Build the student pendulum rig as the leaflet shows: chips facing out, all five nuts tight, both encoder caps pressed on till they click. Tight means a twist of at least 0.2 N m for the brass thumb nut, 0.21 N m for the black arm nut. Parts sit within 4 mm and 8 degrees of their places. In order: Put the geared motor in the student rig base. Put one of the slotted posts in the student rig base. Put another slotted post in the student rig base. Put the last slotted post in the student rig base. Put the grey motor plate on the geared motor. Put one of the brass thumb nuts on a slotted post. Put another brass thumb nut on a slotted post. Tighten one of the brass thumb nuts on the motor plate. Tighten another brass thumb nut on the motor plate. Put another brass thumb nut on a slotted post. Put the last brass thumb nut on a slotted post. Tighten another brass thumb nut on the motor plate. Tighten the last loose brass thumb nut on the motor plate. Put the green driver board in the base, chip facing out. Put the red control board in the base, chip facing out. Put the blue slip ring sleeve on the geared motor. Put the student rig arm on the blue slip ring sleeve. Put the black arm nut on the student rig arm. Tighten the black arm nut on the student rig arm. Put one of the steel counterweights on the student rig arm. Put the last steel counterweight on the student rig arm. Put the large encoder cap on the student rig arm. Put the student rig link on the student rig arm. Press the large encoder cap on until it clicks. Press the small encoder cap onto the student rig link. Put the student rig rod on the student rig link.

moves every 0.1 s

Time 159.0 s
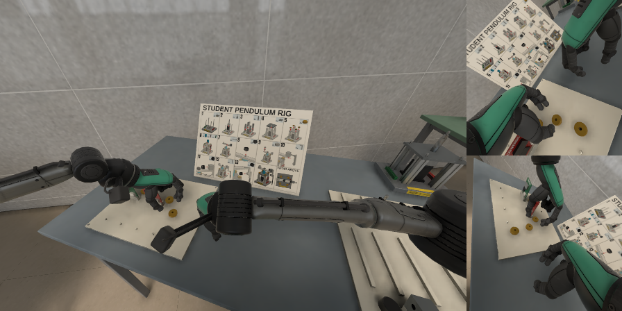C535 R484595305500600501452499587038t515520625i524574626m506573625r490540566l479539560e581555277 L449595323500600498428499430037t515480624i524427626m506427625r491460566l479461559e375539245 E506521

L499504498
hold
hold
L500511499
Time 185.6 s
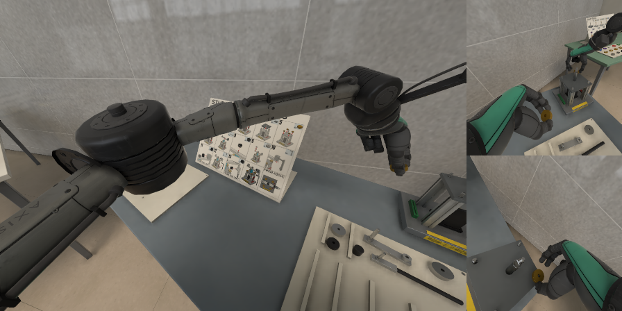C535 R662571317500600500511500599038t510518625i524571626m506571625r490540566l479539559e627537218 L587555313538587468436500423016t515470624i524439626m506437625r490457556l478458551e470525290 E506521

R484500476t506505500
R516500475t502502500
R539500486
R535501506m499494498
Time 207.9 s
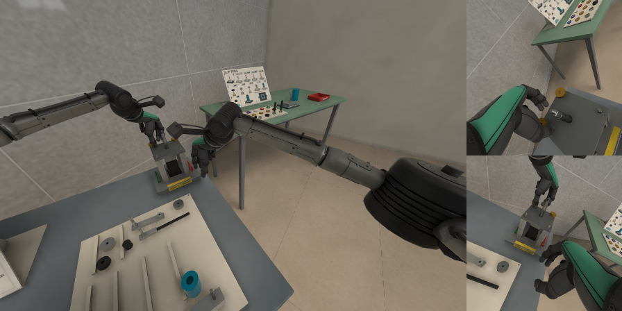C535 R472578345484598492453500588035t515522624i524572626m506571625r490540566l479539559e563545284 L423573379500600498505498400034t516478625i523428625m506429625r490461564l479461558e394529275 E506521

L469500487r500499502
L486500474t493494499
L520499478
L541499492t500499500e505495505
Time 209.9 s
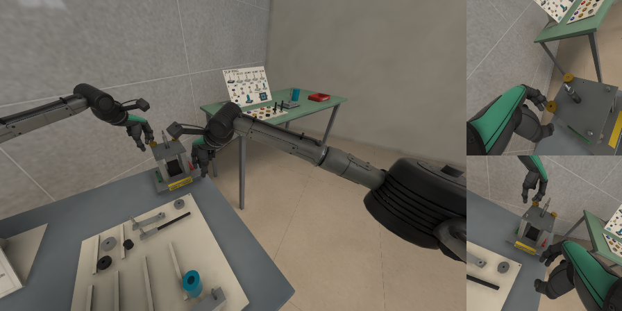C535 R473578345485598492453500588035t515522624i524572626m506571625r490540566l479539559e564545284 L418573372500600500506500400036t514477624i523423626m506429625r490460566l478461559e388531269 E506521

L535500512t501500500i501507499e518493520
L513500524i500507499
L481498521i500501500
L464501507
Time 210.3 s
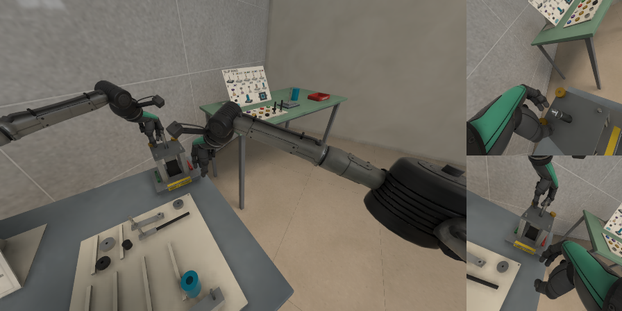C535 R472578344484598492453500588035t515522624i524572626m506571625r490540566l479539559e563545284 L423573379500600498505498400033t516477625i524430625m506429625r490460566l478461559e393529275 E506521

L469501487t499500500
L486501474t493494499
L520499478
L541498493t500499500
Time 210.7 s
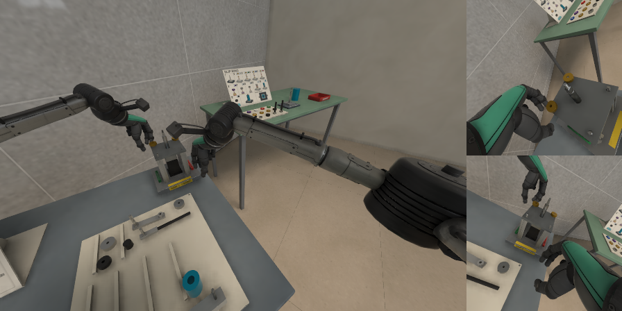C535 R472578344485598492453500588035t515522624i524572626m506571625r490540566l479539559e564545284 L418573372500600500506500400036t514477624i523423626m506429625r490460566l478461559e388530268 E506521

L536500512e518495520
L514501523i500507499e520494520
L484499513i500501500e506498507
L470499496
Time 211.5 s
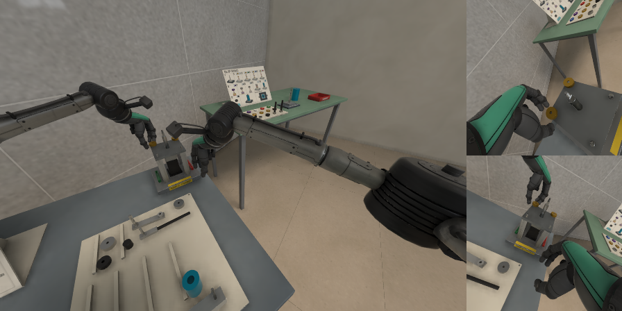C535 R472578344484598492453500588035t515522624i524572626m506571625r490540566l479539559e564545284 L418573375500600498505498400033t515477625i524429626m506429625r490460566l478461559e390530271 E506521

L499500498
L494500491
L495499486
L516499488
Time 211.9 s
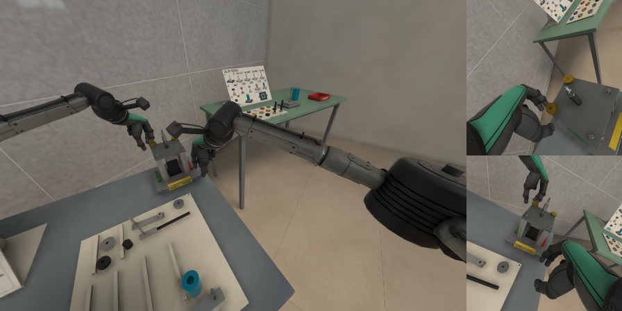C535 R472578344484598492453500588035t515522624i524572626m506571625r490540566l479539559e564545284 L417573372500600499505498400034t515477625i524427626m506429625r490460566l478461559e388530269 E506521

L538499496
L534500512i500508499
L513500524i500507499
L481499521i500501500
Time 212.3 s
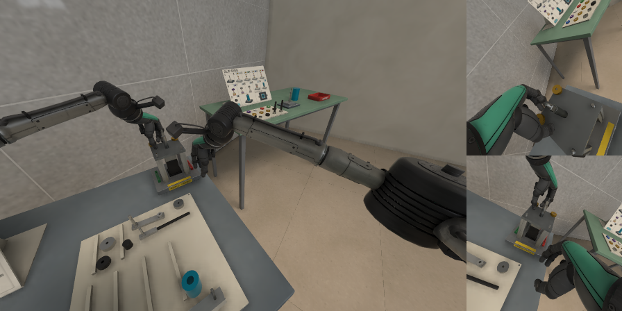C535 R472578344484598492453500588035t515522624i524572626m506571625r490540566l479539559e564545284 L426573377500600498505498400033t515477625i524430625m506428625r490460566l478461559e393530275 E506521

L464500507e496499495
L469500487
L485500474t493495499
L519500478
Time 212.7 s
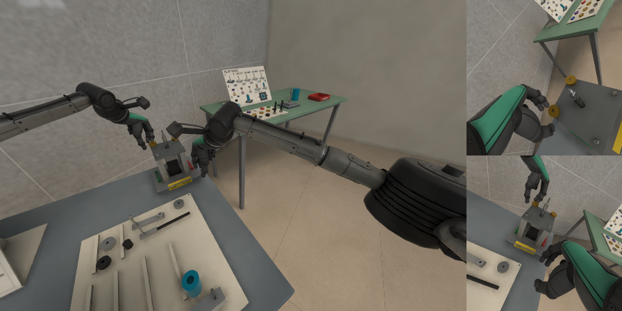C535 R472578344484598492453500588035t515522624i524572626m506571625r490540566l479539559e564545284 L416573373500600498505498400033t515478625i524429626m506429625r490460566l478461559e389530269 E506521

L541499492t500499500
L536500512
L513500524i500507499
L481499521i500501500
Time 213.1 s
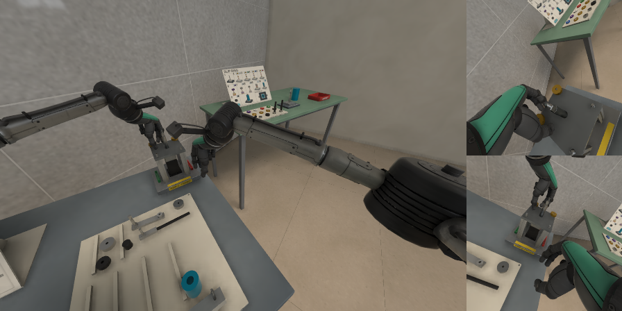C535 R472578344484598492453500588035t515522624i524572626m506571625r490540566l479539559e563545284 L426573377500600498505498400033t515477625i524429626m506428625r490460566l478461559e393530274 E506521

L464500507e497499497
L469500487t499500500
L485500474t493495499
L519500478
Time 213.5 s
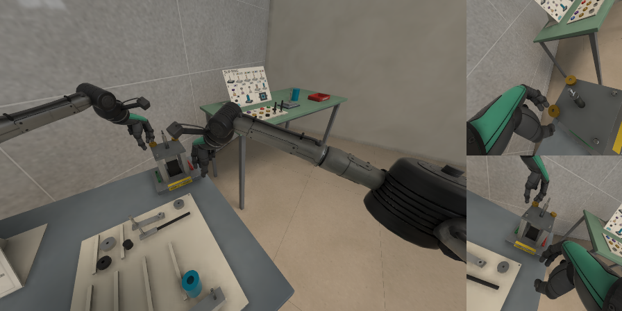C535 R472578345484598492453500588035t515522624i524572626m506571625r490540566l479539559e564545284 L416574373500600498505498400034t515478625i524429626m506429625r490460566l478461559e389530269 E506521

L541499492
L536500512i501507499
L513500524i500507499
L481499521i500501499
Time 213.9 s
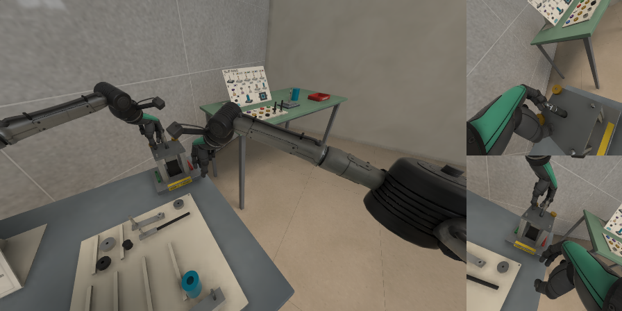C535 R472578345484598492453500588035t515522624i524572626m506571625r490540566l479539559e563545284 L426573377500600498505498400033t515477624i524429626m506428625r490460566l478461559e393530274 E506521

L464500508e497498496
L469500487i500499500e483499482
L485499474
L519500478
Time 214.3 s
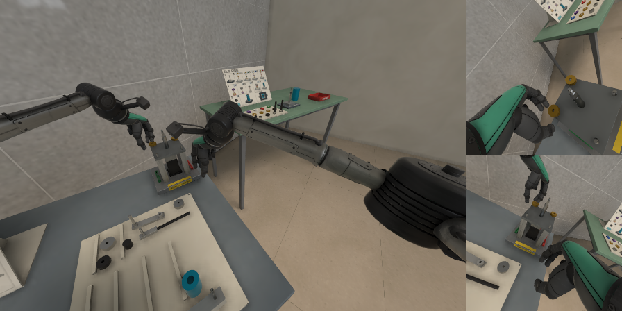C535 R472578344484598492453500588035t515522624i524572626m506571625r490540566l479539559e564545284 L416573373500600498505498400034t515478624i524429625m506429625r490460566l478461559e389530269 E506521

L541499492t500499500
L536500512
L513500524i500507499
L481499521i500502500
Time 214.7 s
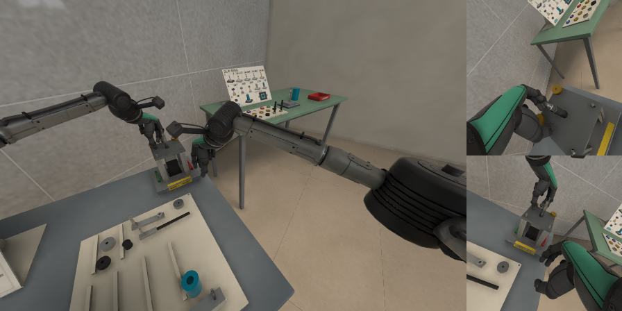C535 R472578344484598492453500588035t515522624i524572626m506571625r490540566l479539559e563545284 L426573377500600498505498400033t515477624i524429625m506428625r490460566l478461559e393530274 E506521

L464500507i499500500e497499497
L469500487i500499500
L486500474t493494499
L520500478t498497499
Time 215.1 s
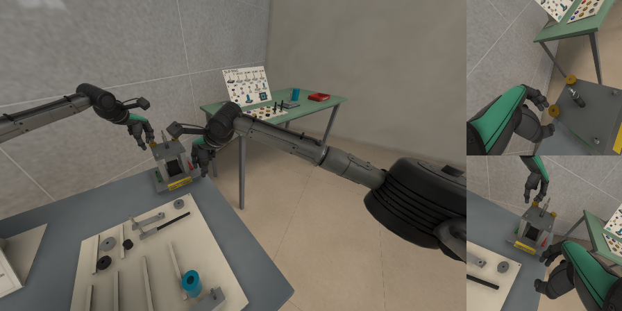C535 R472578345484598492453500588035t515522624i524572626m506571625r490540566l479539559e564545284 L416574373500600498505498400033t515478624i524429625m506429625r490460566l478461559e389530269 E506521

L541499492
L536499512t501500500
L513500524i500507500
L481499521i500502500
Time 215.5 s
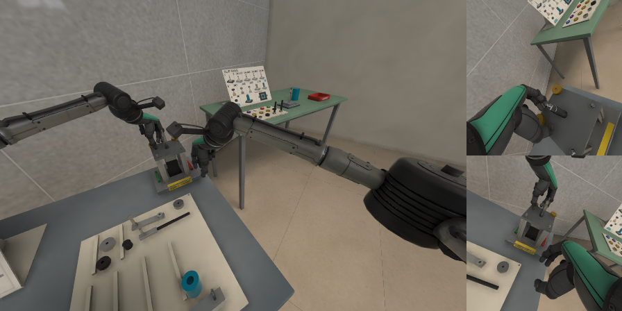C535 R472578344484598492453500588035t515522624i524572626m506571625r490540566l479539559e563545284 L426573377500600498505498400033t515477624i524429625m506428625r490460566l478461559e393530275 E506521

L464500507e497500498
L469500487t499500500i500499500e483499482
L485500474
L519499478
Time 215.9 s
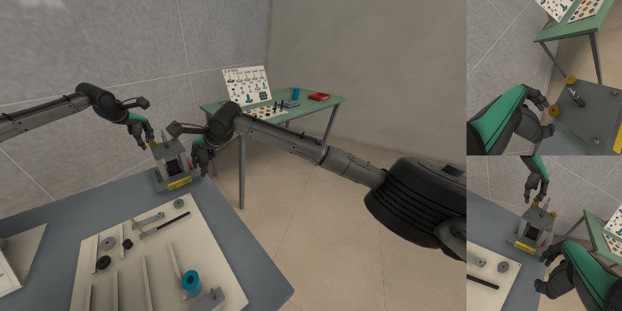C535 R472578344484598492453500588035t515522624i524572626m506571625r490540566l479539559e564545284 L416573373500600498505498400034t515478624i524429625m506429625r490460566l478461559e389530269 E506521

L541499492
L536500512i500507499
L514500523i500507499
L485499514i500502500
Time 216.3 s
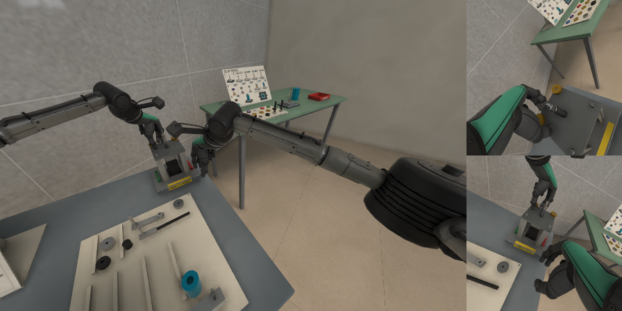C535 R472578344484598492453500588035t515522624i524572626m506571625r490540566l479539559e563545284 L426573376500600498505498400033t515478624i524429625m506428625r490460566l478461559e393530274 E506521

L471500497i500499500e491500491
L476500491i500499500e488498487
L490499495
hold
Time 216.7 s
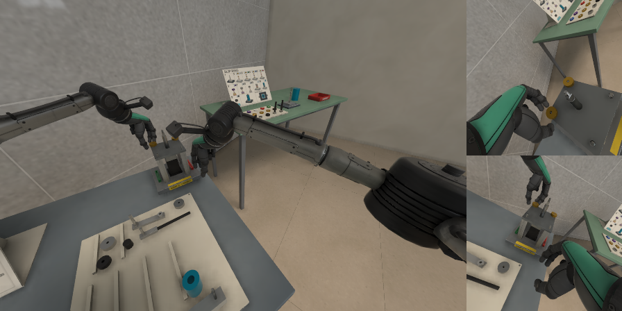C535 R472578344484598492453500588035t515522624i524572626m506571625r490540566l479539559e564545284 L418573375501600498505498400033t515478624i524429625m506429625r490460566l478461559e391530271 E506521

L502500501
L500500499
L495499492
L496499486
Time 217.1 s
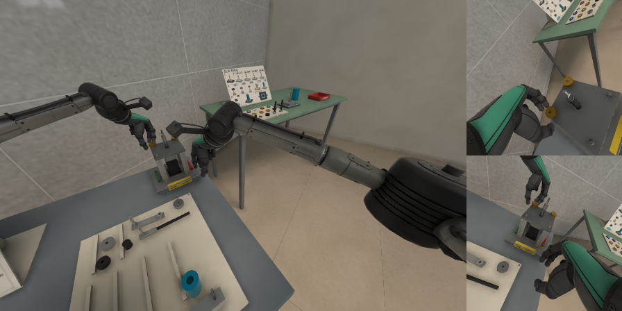C535 R472578344484598492453500588035t515522624i524572626m506571625r490540566l479539559e564545284 L417573374500600498505498400033t515478624i524429625m506429625r490460566l478461559e389530270 E506521

L517498488
L538499496i500503500
L533500512i500509499
L512500524
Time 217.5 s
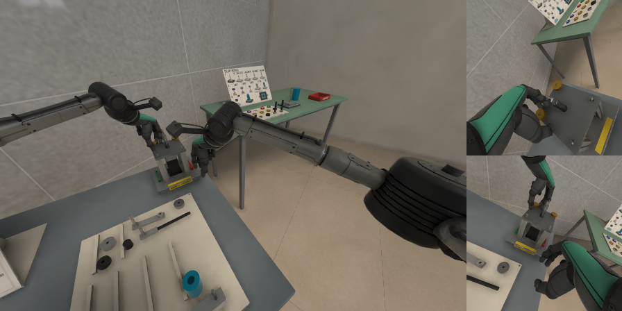C535 R472578344484598492453500588035t515522624i524572626m506571625r490540566l479539559e564545284 L426573373500600498505498400035t515478624i524429626m506426626r490460566l478461559e391530272 E506521

L481499521i500501500
L464500508i500499500
L469500487e483500482
L484501473e477499474
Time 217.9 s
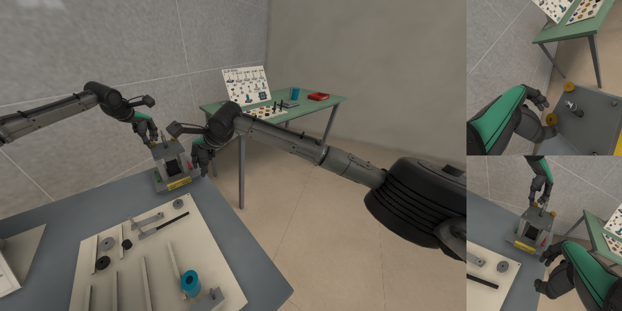C535 R472578344484598492453500588035t515522624i524572626m506571625r490540566l479539559e564545284 L417573377500600498505498400036t518481625i524429625m506429625r490460566l478461559e391530272 E506521

L518500477e489499488
L540499492e505496505
L536500512e517496518
L518499525i500509499m501503500
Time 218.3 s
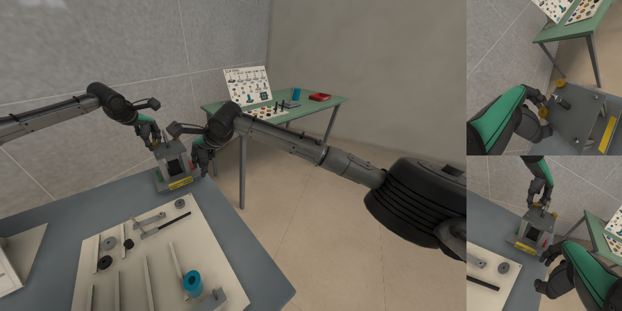C535 R472578344485598492453500588035t515522624i524572626m506571625r490540566l479539559e565545284 L426573374501600499505499400036t515478624i524427625m505426626r490460566l478461559e392529272 E506521

L484499521i500502500m501504499
L464500507
L468500487m501500500
L484500474i500499500
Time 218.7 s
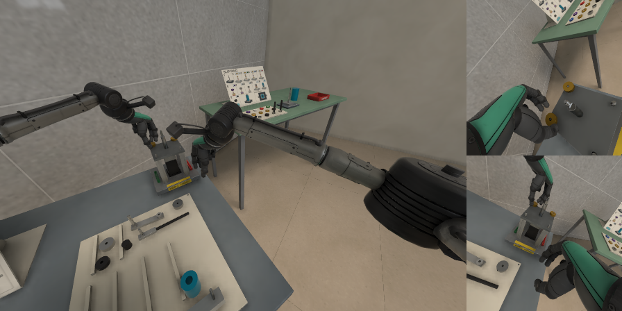C535 R472578345484598492453500588035t515522624i524572626m506571625r490540566l479539559e564545284 L417573377500600498505498400036t518480625i524430625m506429625r490460566l478461559e391530272 E506521

L518499478t495496499
L541499492t499499500
L537500512i501507499e517495518
L516500525t501500500i500508499
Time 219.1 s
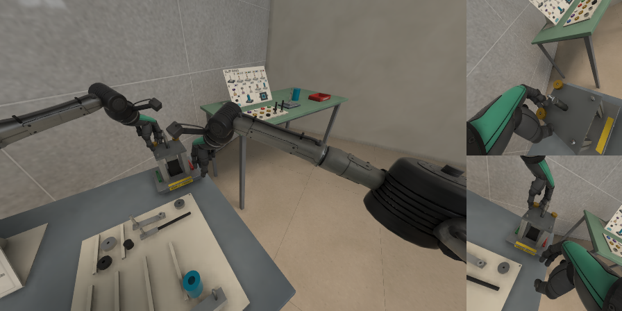C535 R472578344485598492453500588035t515522624i524572626m506571625r490540566l479539559e564545284 L426574374500600498505498400035t514477624i524428625m506426626r490460566l478461559e392530272 E506521

L482498521t501500500i500502500m500504499
L464500507
L468500487i500499500m499500500
L484501474i500499500m500499500
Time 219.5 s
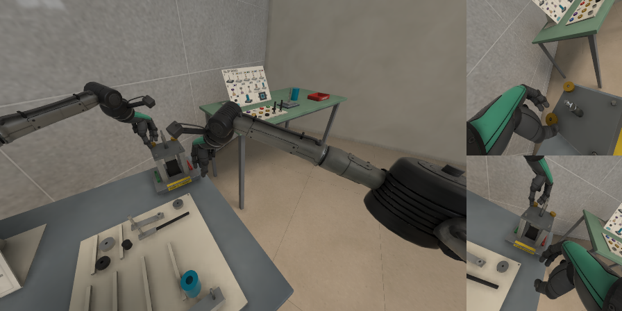C535 R472578344484598492453500588035t515522624i524572626m506571625r490540566l479539559e564545284 L417573377500600498505498400035t519480625i524430625m506429625r490460566l478461559e391531272 E506521

L519500478t495497499
L541499492t499499500e505495505
L537499512i501507499
L516499523i500507499m501506499
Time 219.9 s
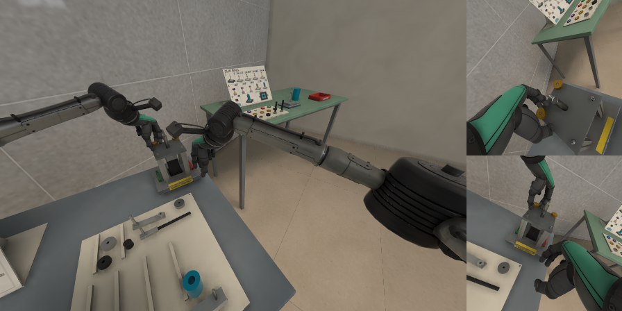C535 R472578344485598492453500588035t515522624i524572626m506571625r490540566l479539559e564545284 L426573373500600499505499400035t515477624i524428625m506425626r490460566l478461559e391530272 E506521

L486499514i500501500m500504499
L471500497m500501500
L481500491
R499499499 L502499494501496500500
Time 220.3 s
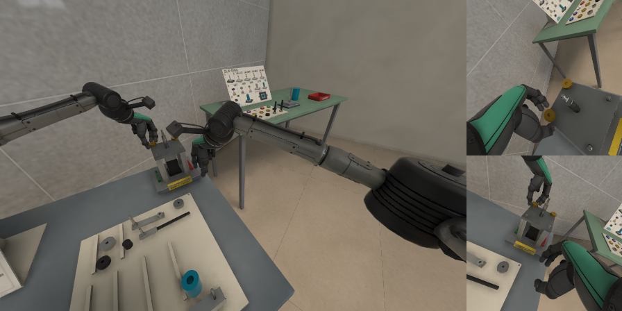C535 R472578344484598492453500588035t515522624i524572626m506571625r490540566l479539559e564545284 L419573375501600498505498400033t515478624i524429625m506429625r490460566l478461559e391530272 E506521

L510499499500479501500
L506500500499460501500e515490513
L502500500499450500500
L500499500500450500500t500497500i500502500m500503500
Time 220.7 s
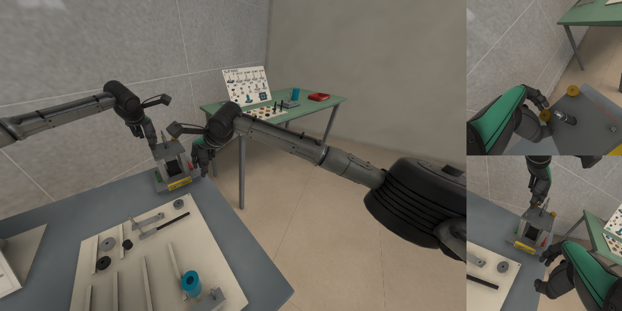C535 R472578345484598492453500588035t515522624i524572626m506571625r490540566l479539559e564545284 L421574375501600498550498414033t515478624i524429625m506429625r490460566l478461559e396528277 E506521

L500500500500467501500t500495500i500505500m500505500
L501500500499486501500t500495500m500505500
L500500500499497501500t500495500i500505500m500505500
L500500500500501500500t500496500i500505500m500500499
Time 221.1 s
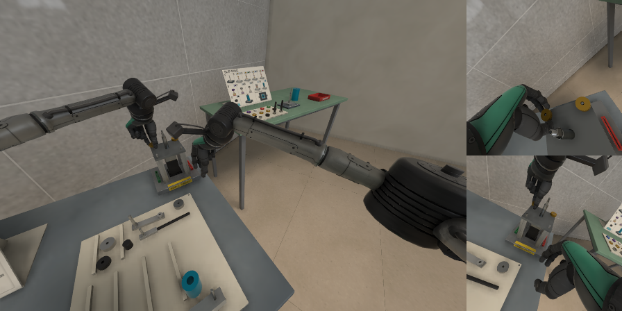C535 R472578344484598492453500588035t515522624i524572626m506571625r490540566l479539559e564545284 L421574375500600498574499433023t515472624i524434625m506433626r490460566l478461559e402527281 E506521

L501499499500502500500t500496500i500505500m500499500
L501499499t500496500i499500500m500499500
Lt500495500i499500500
Lt500496499i499505499m500502499
L500500500500501500500t501488496i499510498m500507498r500500498l501500498
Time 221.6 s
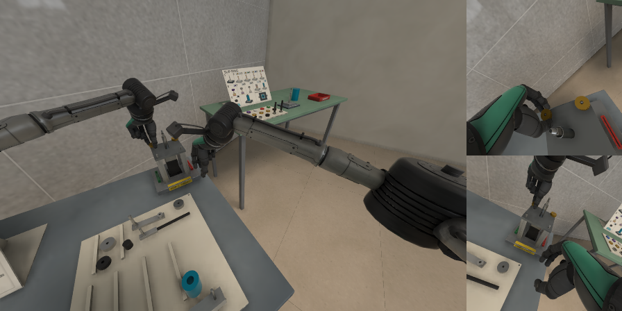C535 R472578345484598492453500588035t515522624i524572626m506571625r490540566l479539559e564545284 L421574375500600498573499431019t515468625i524435626m506432625r490460566l478461559e402527281 E506521

L500500500500508500500t502483493i499512496m500510496r500500497
L500499499500516500500t502483494l501500497
L500499499501523500500i498511497r500500497
L500498500501528500500t500483494m499507498r500500497l500500498e483501486
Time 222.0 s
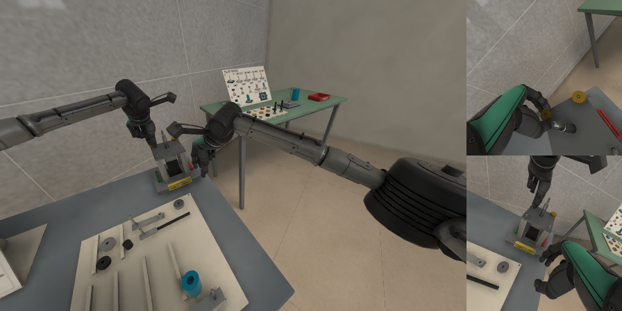C535 R472578345484598492453500588035t515522624i524572626m506571625r490540566l479539559e564545284 L421574375500600498557499418016t517467624i524437625m506435624r490460563l479461556e398528278 E506521

L500498500501530499500t499480493i498512496m499508497r500500497l500500498
L500499499500531499500t498478492i498514496r500500497l500499498
L500499499500531500500t497476491i498515495m500509497r500500497l500499498
L499498500501531500500t496477491i498512496l500499498
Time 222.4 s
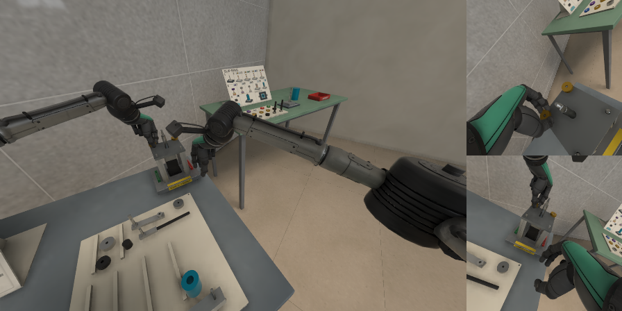C535 R472578344484598492453500588035t515522624i524572626m506571625r490540566l479539559e564545284 L422573375500600498516498401012t521465624i524440625m505436624r491460559l479460554e392530273 E506521

L499498500501530499500t494478491r499499498l500499498
L499499500501529499500t492478491m501510496
L496499500501528500500e500502501
L495499501501528500500t497480492i499507498m501511496r500499499l500499499e503501503
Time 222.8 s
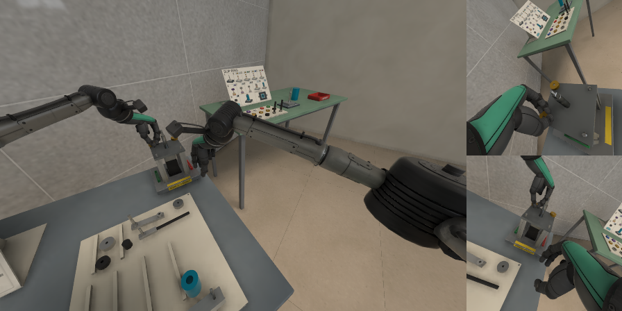C535 R472578344484598492453500588035t515522624i524572626m506571625r490540566l479539559e564545284 L422573375500600499473499404004t522461623i523446623m505436625r490459557l478459552e390532272 E506521

L495499501500528499500
L495500501500527499500t495484493m500511496r500498499
L496500500500525500500t494484493i498508497m499511496
L495500500500522500500i498507497m499510496
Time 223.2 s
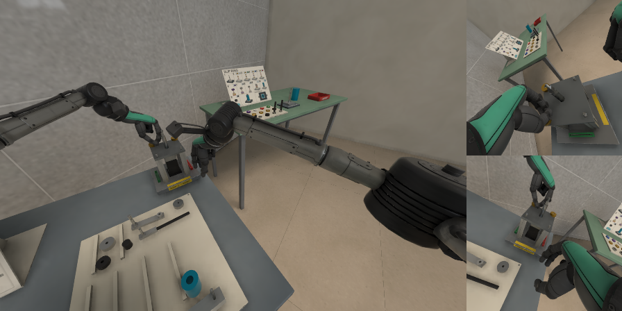C535 R472578344484598492453500588035t515522624i524572626m506571625r490540566l479539559e564545284 L422573375500600499438499422000t526451619i523446624m506440624r490458556l478458551e394534276 E506521

L495500500500513500500
L495500500500505500500i499510496m500509496
hold
Lt492490495m500509496
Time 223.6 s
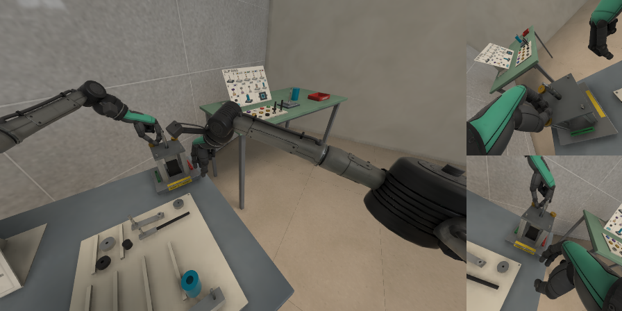C535 R472578344484598492453500588035t515522624i524572626m506571625r490540566l479539559e564545284 L422573375501600499428500431000t527450619i524446624m505441624r490457556l478458551e397534278 E506521

Lt495491496i498510496
Lt494500500i498504498m500504498r500501502l500501501
Lt491516504i500493500m501494500r500501503l501502505
Lt489527505i501487500m501488501r500502508l501503506
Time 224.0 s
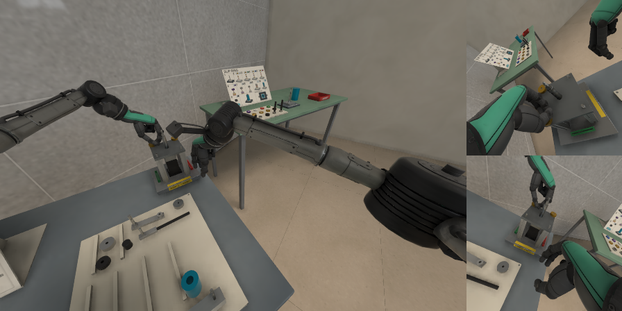C535 R472578344484598492453500588035t515522624i524572626m506571625r490540566l479539559e564545284 L422573375501600499428500431000t527452619i523440625m506438624r490458559l478460554e397534278 E506521

Lt488531506i501486501m501487502r500501505l501502506
Lt486531505
L495505500t485526502m500497500r500500502
Lt494508500i500499500r500500502l500500502
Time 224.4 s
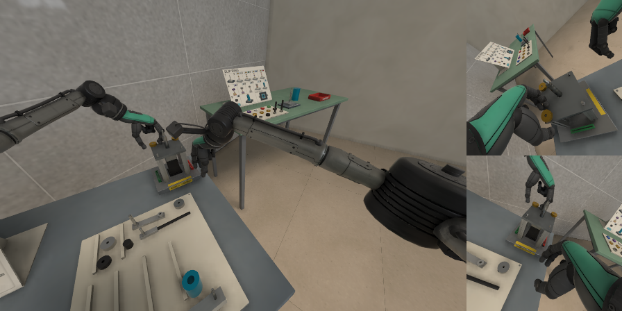C535 R472578344484598492453500588035t515522624i524572626m506571625r490540566l479539559e564545284 L421574375501600499429500430043t512486624i524428626m507427625r490459564l479461558e397534278 E506521

Lt501496500r500500502
Lt504492500r500500502
hold
hold
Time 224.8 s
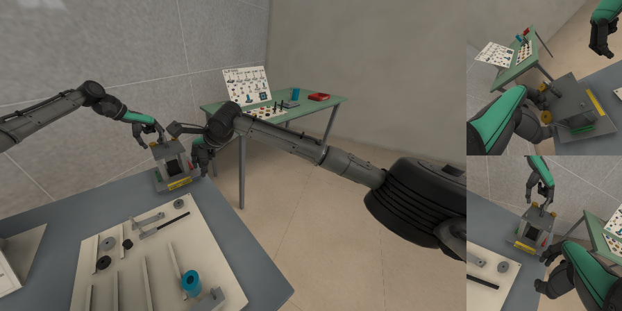C535 R472578344484598492453500588035t515522624i524572626m506571625r490540566l479539559e564545284 L421573375501600499429500430036t515480624i524428626m507427625r490460566l479461560e397534278 E506521

L500500500500498500500t500498500i500501499m500501500
L500499500500492500500t500497500i499502499l500500499
L500499500500486500500t501492499i499505499m500503499r500500498l500499498
L500499499500483500500t500498500i500501500m500501500r500501500l501500500
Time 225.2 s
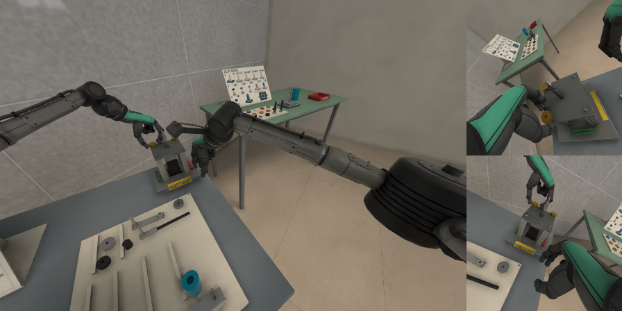C535 R472578344484598492453500588035t515522624i524572626m506571625r490540566l479539559e564545284 L421573375501600499439499421029t515474624i523432625m507429624r490460565l478461559e395534276 E506521

L500499499500482500500t500501501i500498501m500500501l500500501
L500499499500482500500t500503501r500500501l500500501
L500500500500480500500t500502500i500498500e493493492
L500499500499470500500
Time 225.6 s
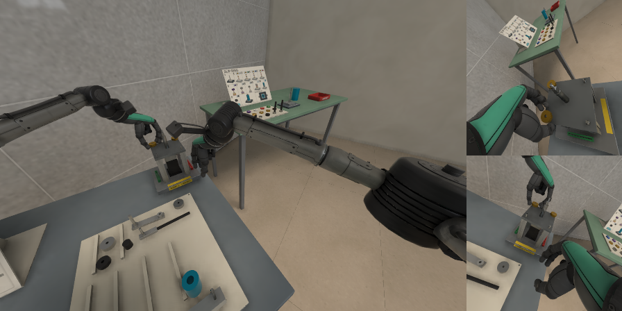C535 R472578344484598492453500588035t515522624i524572626m506571625r490540566l479539559e564545284 L421574375501600499465499406033t515477625i523429625m507429626r490460566l478461560e391532273 E506521

L501499499499459501500
L501500499499452501500
L501500500500448500500
L501499501500453500500e517490515
